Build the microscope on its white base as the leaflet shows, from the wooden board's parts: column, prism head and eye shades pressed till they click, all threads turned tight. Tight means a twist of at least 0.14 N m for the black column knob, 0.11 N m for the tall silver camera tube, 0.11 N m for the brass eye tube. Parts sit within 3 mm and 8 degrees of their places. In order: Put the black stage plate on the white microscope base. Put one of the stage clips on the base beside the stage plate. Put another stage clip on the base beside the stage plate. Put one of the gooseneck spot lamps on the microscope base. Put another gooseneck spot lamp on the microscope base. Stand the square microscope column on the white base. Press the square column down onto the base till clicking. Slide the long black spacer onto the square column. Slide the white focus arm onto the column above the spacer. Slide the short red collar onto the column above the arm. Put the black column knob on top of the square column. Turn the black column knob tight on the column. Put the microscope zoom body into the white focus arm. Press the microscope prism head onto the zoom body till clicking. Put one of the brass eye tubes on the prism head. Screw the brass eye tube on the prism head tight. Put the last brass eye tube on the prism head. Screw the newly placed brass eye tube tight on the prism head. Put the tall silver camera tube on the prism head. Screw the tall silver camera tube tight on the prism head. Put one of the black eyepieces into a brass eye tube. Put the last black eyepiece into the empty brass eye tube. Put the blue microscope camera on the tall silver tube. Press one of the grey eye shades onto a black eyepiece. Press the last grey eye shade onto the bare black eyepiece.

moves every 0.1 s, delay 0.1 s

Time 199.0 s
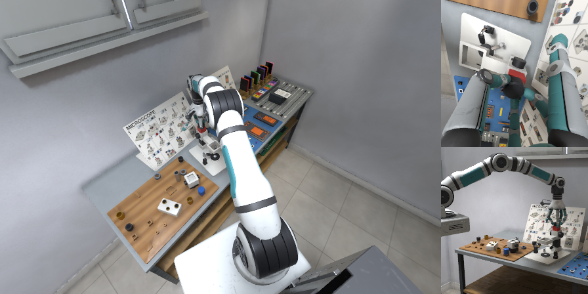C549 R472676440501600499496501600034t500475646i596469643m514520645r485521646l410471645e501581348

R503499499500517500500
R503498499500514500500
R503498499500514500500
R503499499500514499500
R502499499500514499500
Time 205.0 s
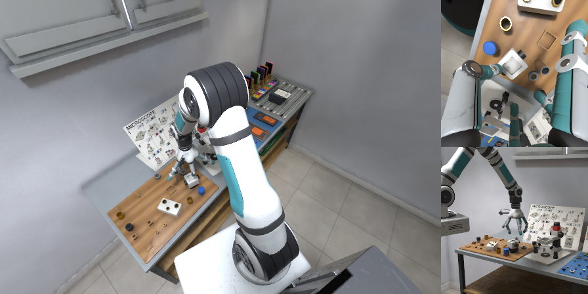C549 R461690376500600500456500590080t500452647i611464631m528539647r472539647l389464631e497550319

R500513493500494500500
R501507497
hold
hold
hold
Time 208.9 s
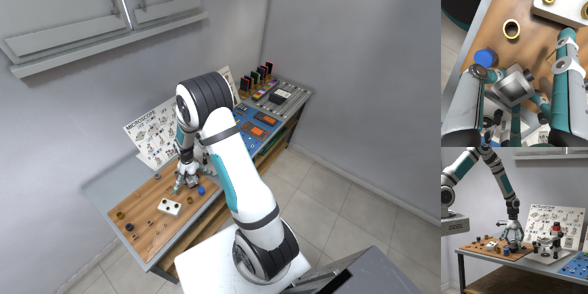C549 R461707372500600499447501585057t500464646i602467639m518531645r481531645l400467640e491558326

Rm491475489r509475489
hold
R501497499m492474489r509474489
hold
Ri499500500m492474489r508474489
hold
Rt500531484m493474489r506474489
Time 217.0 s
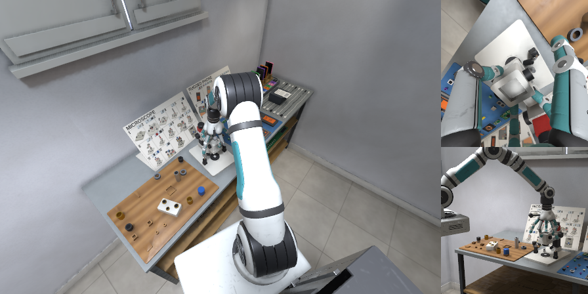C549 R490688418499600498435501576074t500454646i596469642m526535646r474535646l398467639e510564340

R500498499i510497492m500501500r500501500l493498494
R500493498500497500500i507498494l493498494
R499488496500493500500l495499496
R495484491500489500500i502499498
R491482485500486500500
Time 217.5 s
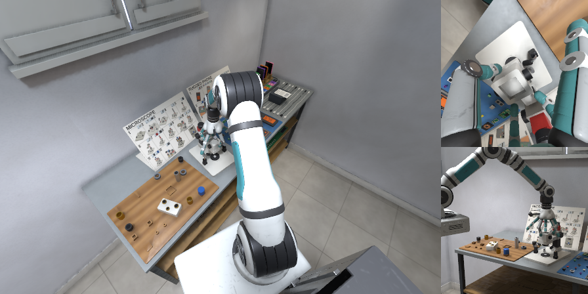C549 R489686418499600498431501572081t500452646i611464630m528539646r471539646l388464630e510563338

R487484479501484500500
R485488475501483500500
R483492472500482500500
R483494471499482500500
R482496471500482500500
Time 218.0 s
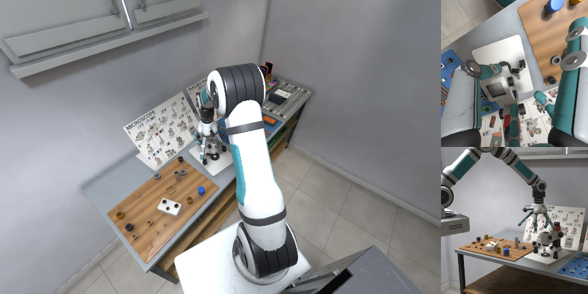C549 R482679407499600499413500549081t500452646i612463629m528539646r471539646l388464630e507555330

R483498471500482500500
R483500471500481500500
R482501472500481500500
R482502472500482500500
R483503471500482500500
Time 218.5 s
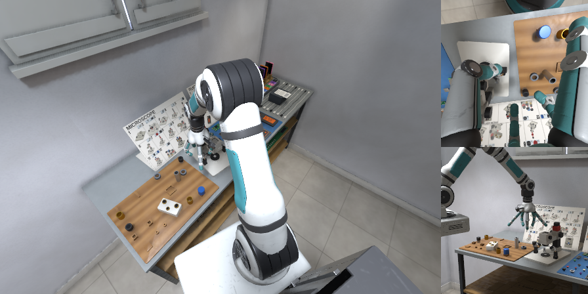C549 R472679392500600499401501516081t500452646i612463629m528539646r471539646l388464630e504549322

R483504471500482500500
R483504471500482501500
R483505472500482501500
R484506472499482500500
R483506473500482500500
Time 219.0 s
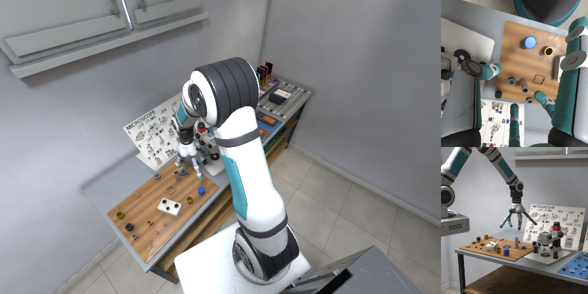C549 R462681376501600500402501482081t500452646i612463629m528539646r471539646l388464630e500547315

R483507472500482500500
R484507472500482501500
R484508473500482501500
R484509473500481501500
R484510473499481500500
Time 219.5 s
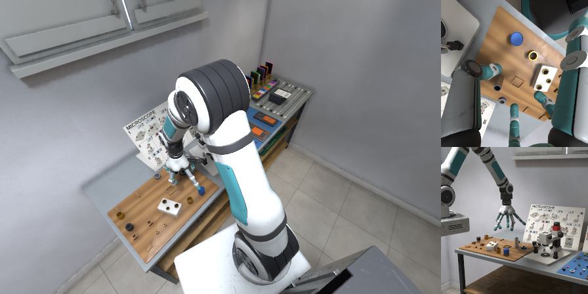C549 R453685362501600500413501450081t500452646i612463629m528539646r471539646l388464630e495546310

R484511473500482500500
R485512473500482501500
R485513474500482501500
R485514475500482500500
R486517476500482500500
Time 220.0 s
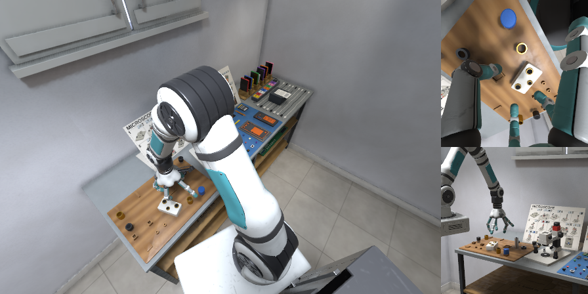C549 R444692348501600500436501423081t500452646i612463629m528539646r471539646l388464630e489547307

R487519478500482501500
R490520482499483501500
R493519487499486501500
R497517492500490501500
R500514497500495501500
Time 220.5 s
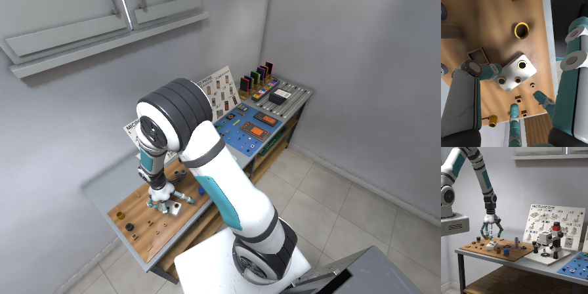C549 R437703337500600500463500407081t500452646i612463629m528539646r471539646l388464630e480552307

R501507499500498500500
hold
hold
hold
hold
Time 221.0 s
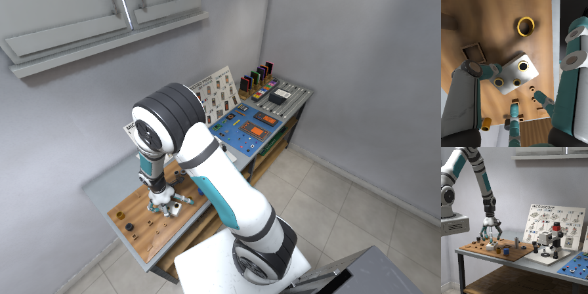C549 R437707336500600500468500405081t500452646i612463629m528539646r471539646l388464630e477555308

hold
R502507501
R503514501
R503519501
R502520500
R501517500
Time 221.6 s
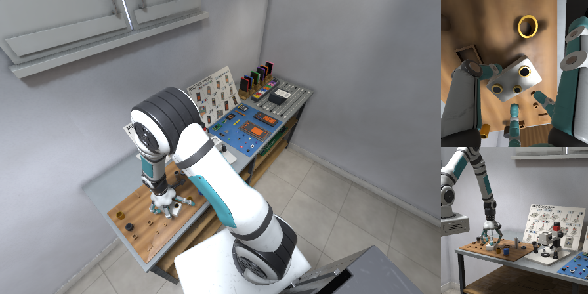C549 R437713337500600500468500405081t500452646i612463629m528539646r471539646l388464630e475558310

R501511500
R501505499
hold
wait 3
R502500500t500503500m498498500r502498500
Rt500506500m496495500r504495500
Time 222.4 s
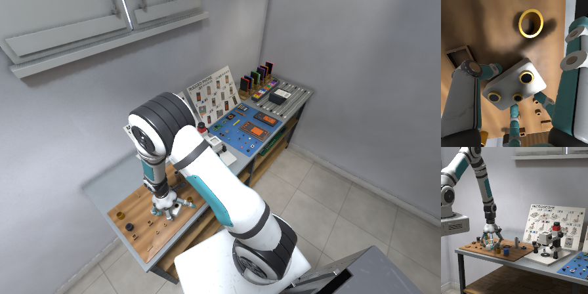C549 R437718337500600500468500405081t500452646i612463629m528539646r471539646l388464630e472562312

Rt500509500m494492500r506492500
R501500500t500511500m494491500r507491500
Rt500511500m494491500r507491500
Rt500506498i499500501m497495498r503495498
Rt500522490i495502504m488483492r511483492l502500502
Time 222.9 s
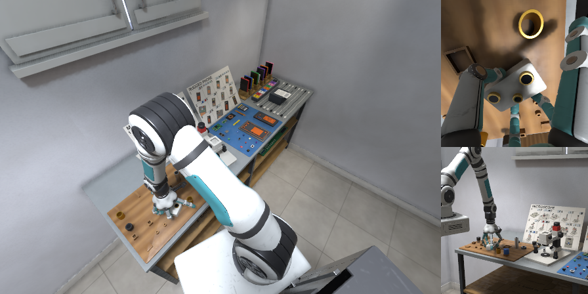C549 R437718337500600500468500405062t500462647i612463629m523532647r478532647l388464630e471562313

Rt500536478i494502505m481473483r518473483l505501504
Rt500538475i494502505m480470481r520470481l508502507
Rt500540475i494502505m481468481r519468481
Rt500539476i494502505l506502505
Ri494502504m483467481l505502504
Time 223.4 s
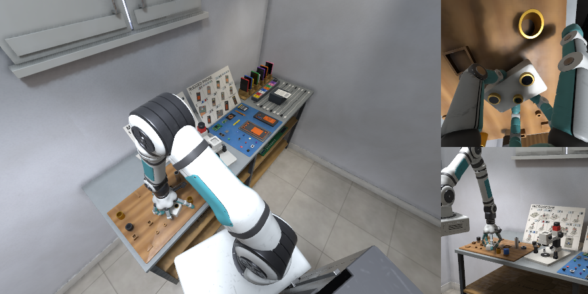C549 R437718337500600500468500405057t500464645i606466635m519531645r481531645l394465635e471562312

Ri494502504r517467481l504502503
Ri494502504l503501502
Ri493502504m484467481r516467481
Ri494502504l502500501
R501497500l503501502
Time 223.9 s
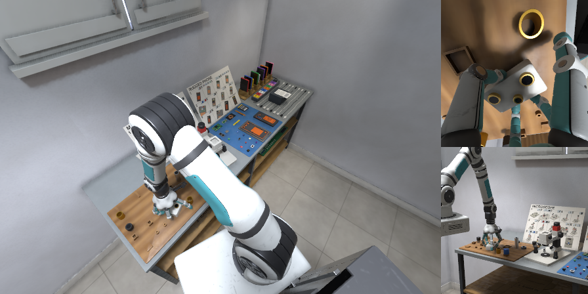C549 R437718337500600500468500405057t500464645i596469642m519531645r481531645l400468640e471562313

Ri497501502m484466481r515466481
Ri499500500m485466481l503501501
hold
hold
R502492500500502501500i498501501l504501502
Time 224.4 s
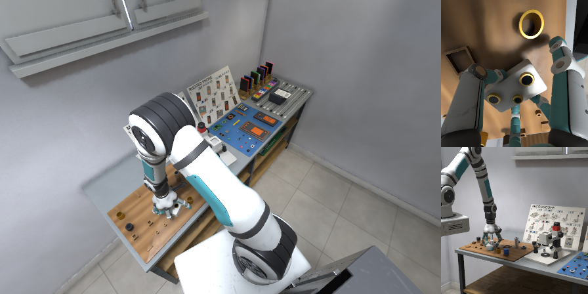C549 R437718337500600500468500405057t500464645i592470644m519531645r481531645l405469642e472562312

R503485501500505501500m486466481r514466481l506502503
R505479504500509500500
R507475508500513500500
R510474514500516500500
R513474519500518500500
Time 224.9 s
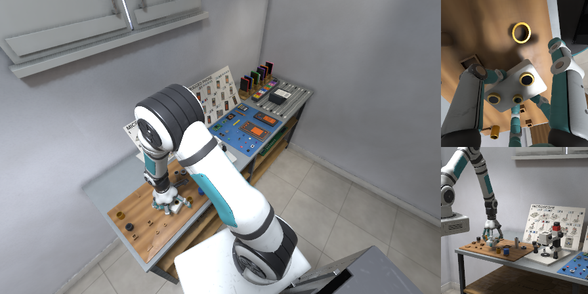C549 R439709340499600500453500412057t500464645i590471645m519531645r480531645l410471645e477557311

R515476522499519500500i499500500m487466482r513466482
R517478523499519500500
R517480524500519500500
R517481524500519500500
R518482525500518500500m488465482r512466482
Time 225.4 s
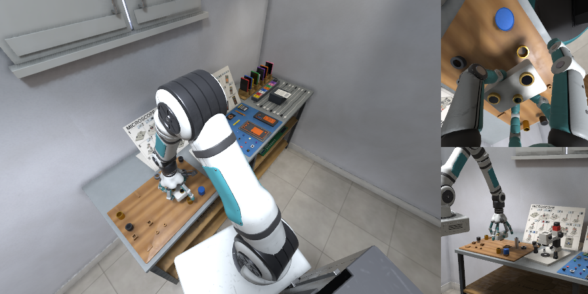C549 R447698352499600499425499434057t500464645i589471645m519531645r480531645l411471645e487551312

R518483526500518500500
R518484527501519500500
R519485526500519500500
R519485526500519500500m489465482
R518485527500519500500
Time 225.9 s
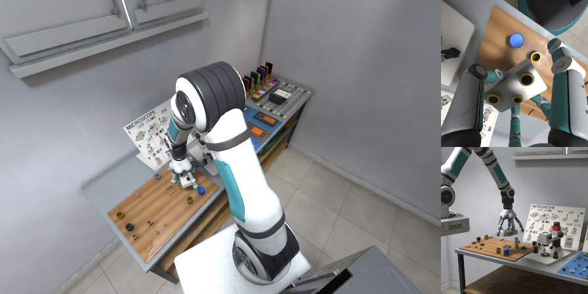C549 R457690366499600499407498464057t500464645i589471645m519531645r480531645l411471645e495548314

R519486527500519500500
R519487527501519500500t500539476m490465482r511466482
R519487526501519500500
R519487527500519501500r510466483
R520488527500519501500
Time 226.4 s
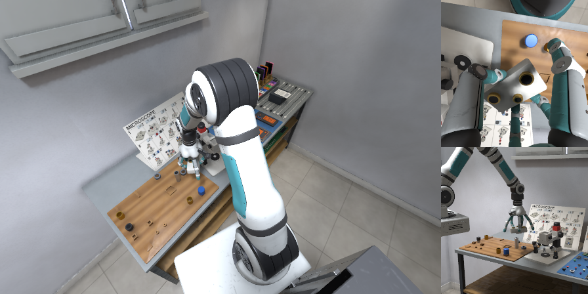C549 R467683382498600500400498502057t500464645i589471645m520530645r480530645l411471645e502548318

R519489528501518500500
R519489527500518500500
R519489527500519500500
R520490527500519500500m491466483r509466483
R520490527501519500500
